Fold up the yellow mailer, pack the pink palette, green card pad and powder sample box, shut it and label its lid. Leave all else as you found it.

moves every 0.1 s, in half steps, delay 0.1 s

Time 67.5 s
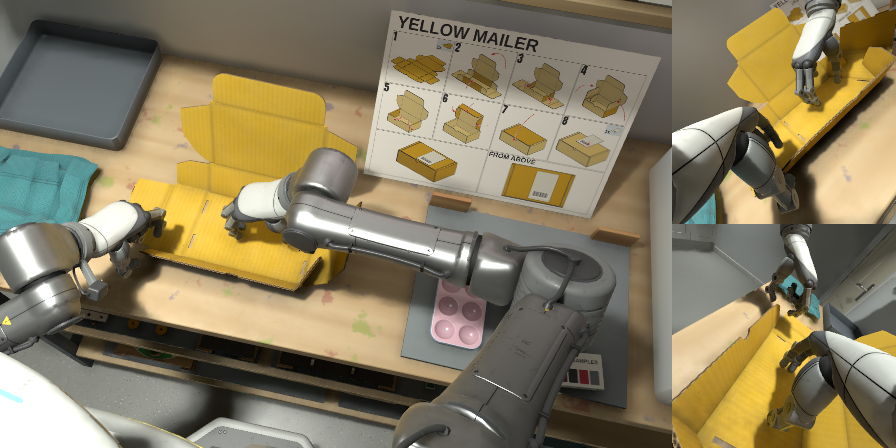C564 R472736359500600500403500524067t512510634i525592636m507592635r489543572e569667308 L425732351512599504452509413027t515479622i517419623m507453581r489456571e338703275

R501526498
R501522496
R504520495
hold
Rt500502500m500502501
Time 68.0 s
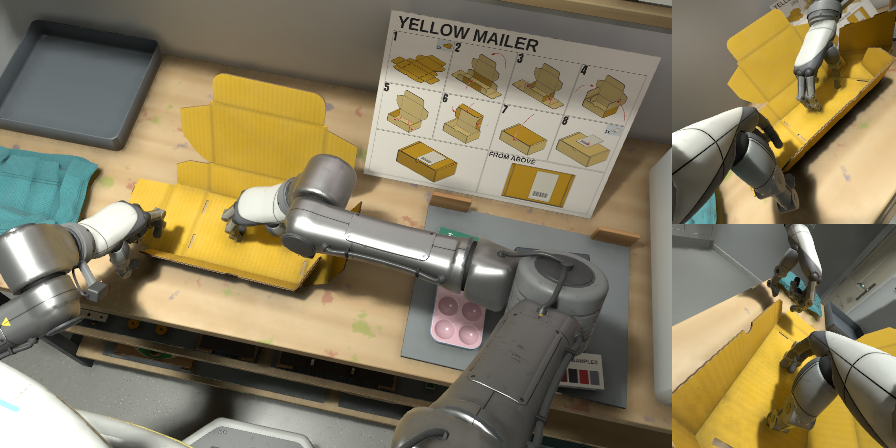C564 R472739359500600501403500524067t512508634i525592635m507591635r489543572e567669307 L425732351512599504452509413027t515479622i517419623m507453581r489456571e338702275

Ri501501500
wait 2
Rt500503500 L500500503
Rm500502501
hold
Rm499503501 L500498500
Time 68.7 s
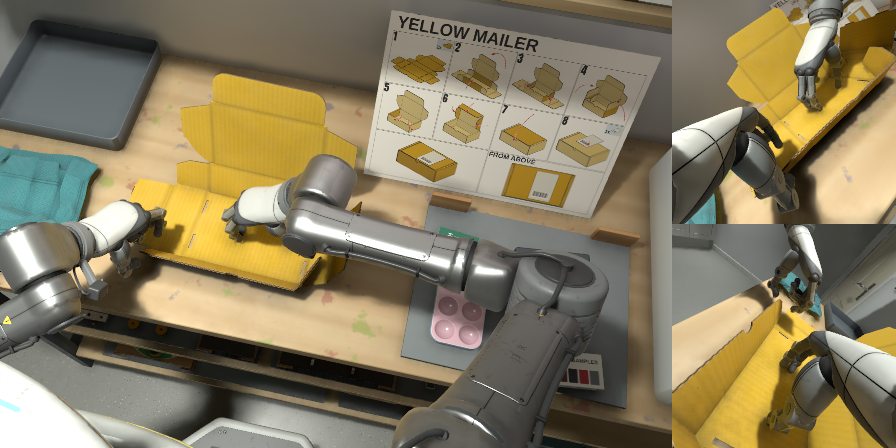C564 R472739359500600501403500524067t512509634i525592635m507591635r489543572e567669307 L426732351512599504452509413027t515479622i517419623m507453581r489456571e338703276

hold
Rt501504501 L502500501
L511524498
L524552498500498500500
L525542516
L518510539
R502520497 L516486555500502500500
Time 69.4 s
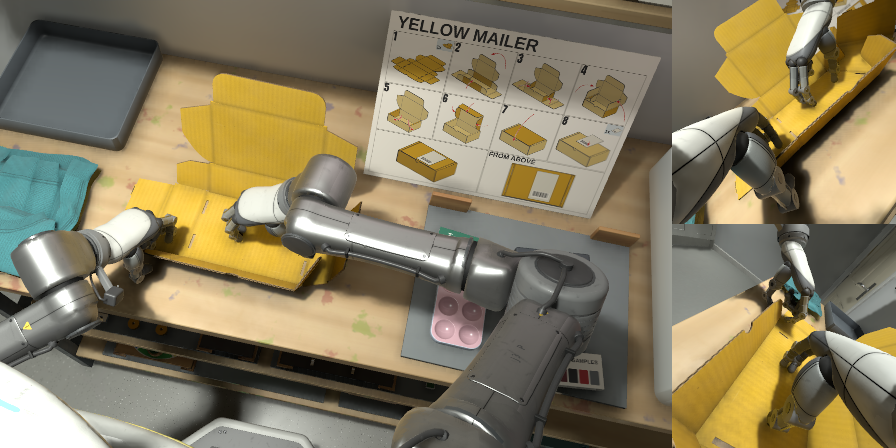C564 R472739359500600501403500524067t512509634i526592635m507592635r489543572e567669307 L429739352512599504452509413027t515479622i517419623m507453581r489456571e343706275

L521480556500504500500
Ri501500501m499503502 L531478548500510500500
Rt501504500 L544480538500514500500
L552482517500512500500t500499500
Rt501505500m499504501 L555482496500504500500
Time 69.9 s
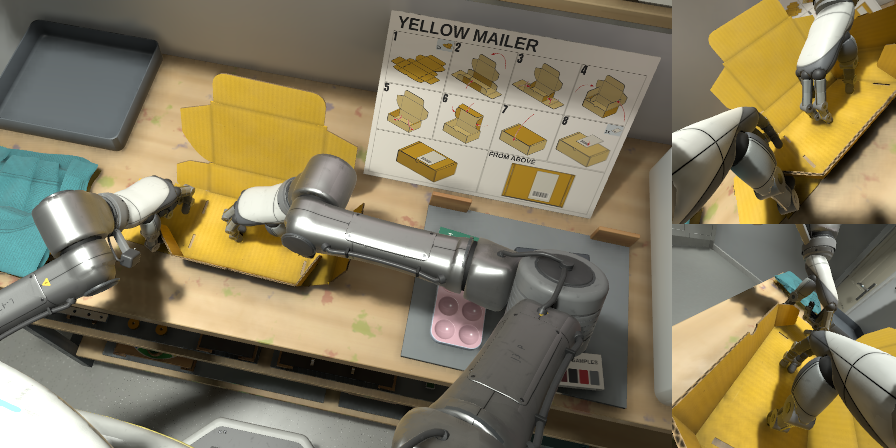C564 R472739359500600501403499524067t512509634i526592636m507591635r489543572e567669307 L438735365512599502446508416028t515480622i517419623m507453581r489456571e349705293

L556488482500492497500t500498500
L550496477498484496500
L504502498489490492500
Rt501505500i501500500m500504501 L448500523478502486500
L416498542473502482500
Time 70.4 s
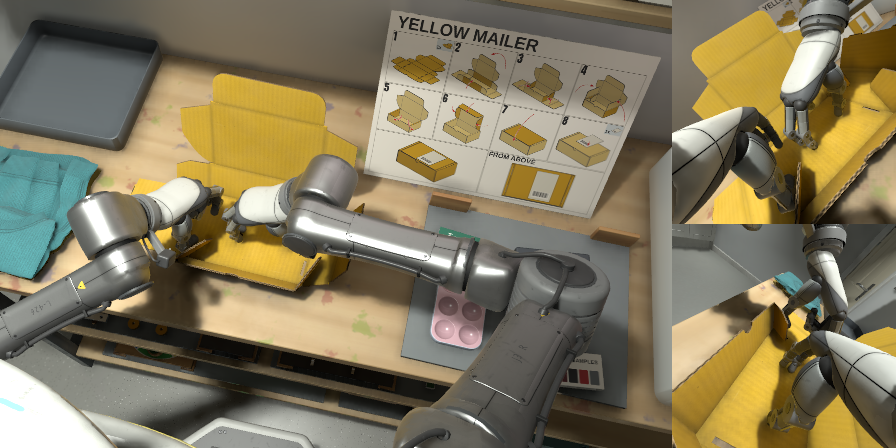C564 R472739359499600501403499524067t512510634i526593636m507593635r489543572e567669307 L446733363516599498450506413027t515479622i517419623m507453581r489456571e353707294

L414498545474494481500
Ri500500499 L422498544477484480500t500501500
L430498543479478482500
L441500546480474483500
L450504550482474484500
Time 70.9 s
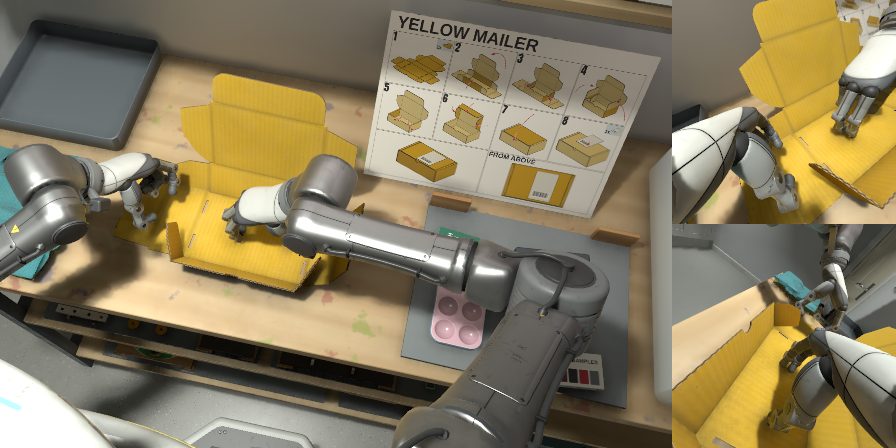C564 R472739359500600501403500524067t512509634i526592635m507592635r489543572e567669307 L426732374534592480460495409027t515479622i517419623m507453581r489456571e341699295

L482506561481476488500
Rt501506501 L515506574479478494500
Ri500500501 L544512555486484499500
L557520520494492501500
L551518486503498502500
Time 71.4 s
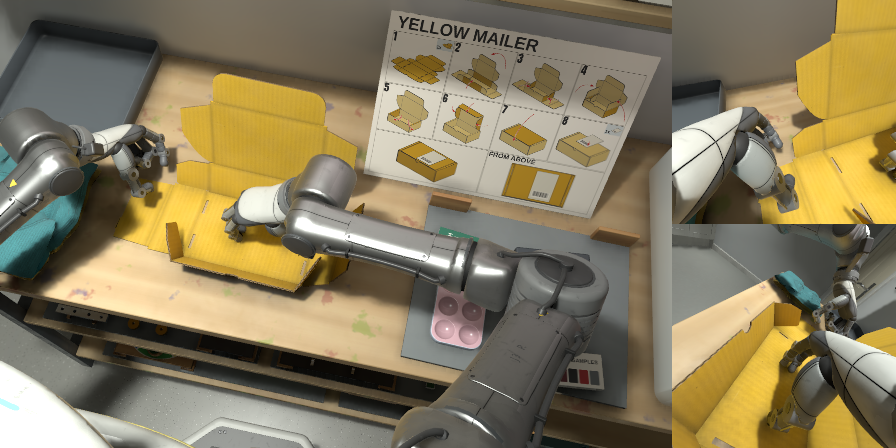C564 R472739360500600501403500524067t512509634i526592635m507592635r489543572e567669307 L426734388545585473475483405027t515480622i517419623m507453581r489456571e347699304

Rt501506500 L536510465509500502500
Rt501504500m500502501 L517500448513500502500
Rt500505500i499498500m500498500r500500499 L506492439519500504500
Rt500509500i499496500m500495500r500500497 L511490436522500507500
Rt501512500i499495500m500495500 L524490438524502508500
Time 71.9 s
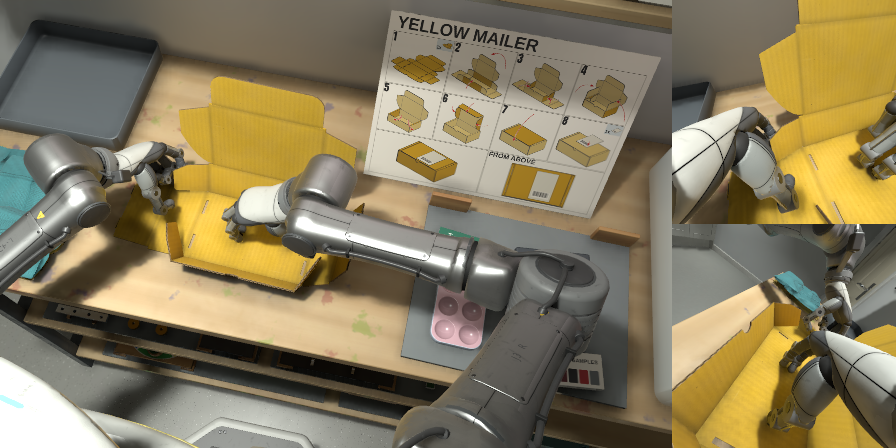C564 R472739359500600501403500524067t512509634i526592636m507592635r489543572e567669307 L434736379543588481477491403028t515480622i516418623m507453581r489456571e351705296

Rt501511500r500500497 L540488453522502507500i500502500
Rt501510500i500497500m500497500r500500497 L554486471521500506500i500501500
Rt500508500m500499500r500500497 L562492487516500502500t500497500i500503500m500500499
Rt500506500i500498500r500500497 L562502494510500500500t501493499i501506499m500500496r500500497
Rt500505500m501500500r500501498 L541504498506500499500t500493499
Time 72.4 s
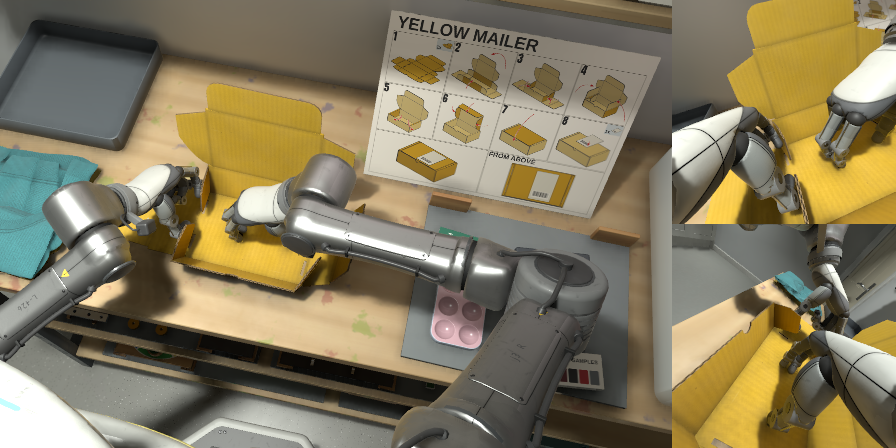C564 R472739359500600501403500524066t512509634i526592635m507590635r489543566e567669307 L444733370538592499477508403027t515479622i517419623m507453580r489456571e359712285

Rt500504500i500499500m500501500 L518502499t500497499m500500496r500500497
Rr500501501 Lt499502500i500499500m500500497r500500497
Rt500503500r500500502 Lm500500497r500500497
Rr500500503 Lt499503501i499497501r500499498
Lr500499500
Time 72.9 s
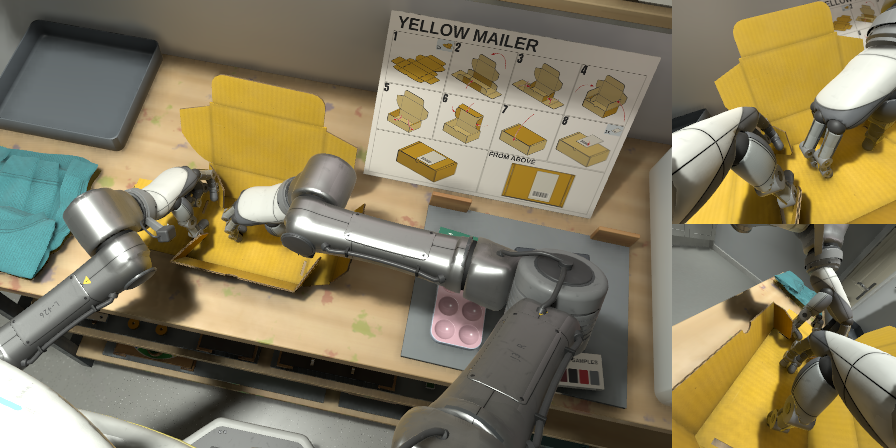C564 R472739359500600501403500524067t512508634i526592635m507590635r489544566e567669307 L450734370539592501477511403021t516475621i517423622m507453574r489456566e364714284

Rr500500502 L497500500t500502500m500500501r500500501
Ri500499500 L468500503493502492500i500499500m500500502r500500502
Rt500502500r500499501 L434496508486502482500t500502500m500500503
Ri500499500 L412486511480498473500i500499500r500500502
Rr500500501 L408474509482494467500m500500502e405458486
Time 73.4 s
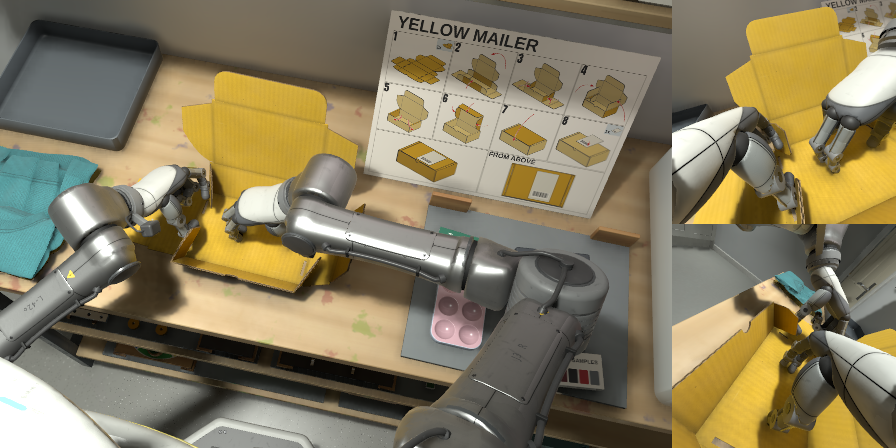C564 R472739359500600501403500524067t512509634i526592635m507590635r489544569e567669307 L441733370546589495477506403025t515478622i517421623m507453576r489456567e353710283

Rm500501501 L416466502484490461500t500501500i500499500m500500504r500501504e416460469
L428462496486486455500t500501500i500499500
Rm500502501 L447466488490482450500i500499500
L464472481494478448500
L478476476495474446500
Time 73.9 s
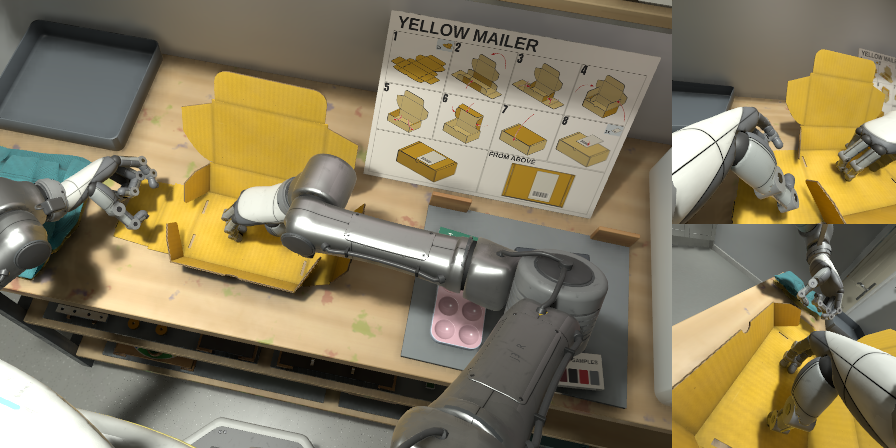C564 R472739360500600501403500524067t512508634i526592635m507590635r489544570e567669307 L425724370574567492488501401026t515479622i517420623m507453580r489457571e338703274

L484478475496476449500
L490486483498484466500
L498496493499492484500
hold
hold
